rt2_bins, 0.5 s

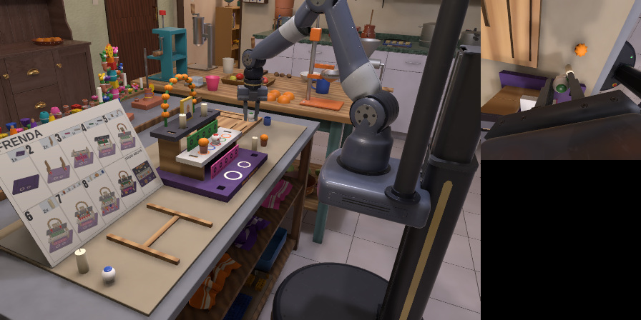R 504 -134 139, 0 0 -100, -88 -47 0, 30. Base. Camera 14 1088 595, 36 -83 -44, -91 -41 4

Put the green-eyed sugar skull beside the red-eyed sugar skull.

0 142 222 137 128 128 72 197 128 128 128
